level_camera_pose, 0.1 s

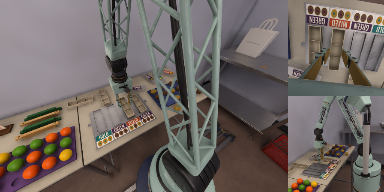R -140 569 460, 0 100 0, -87 0 -49, 52. Base. Head -30 46. Camera 1493, 0 72 69, 100 0 0
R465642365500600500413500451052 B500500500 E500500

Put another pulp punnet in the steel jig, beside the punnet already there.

R465644365500600500413500451050
